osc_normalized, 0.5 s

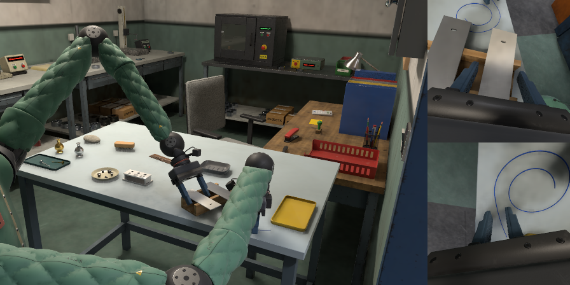R 866 58 12, 0 0 -100, 21 98 0, 25. L 704 208 45, 39 -57 -72, -83 -56 0, 72. Camera 552 -936 676, 16 92 -35, 99 -16 3

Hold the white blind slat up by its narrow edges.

[0.002, 0.004, -0.001, 0.000, 0.000, 0.000, 1.00, -0.002, 0.001, 0.002, 0.000, 0.000, 0.000, 0.16]
